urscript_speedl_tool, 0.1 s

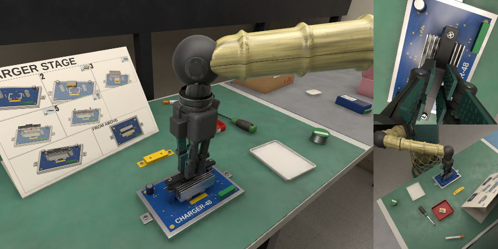R 20 343 406, -1 100 0, 59 1 -81, 13. Base. Camera 440, 1 51 86, 100 -3 0

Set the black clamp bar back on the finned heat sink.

speedl(in_tool([0.000, 0.000, 0.000, 0.00, 0.00, 0.00]), a=5)
rq_move(255)
set_base([0.000, 0.000, 0.00])
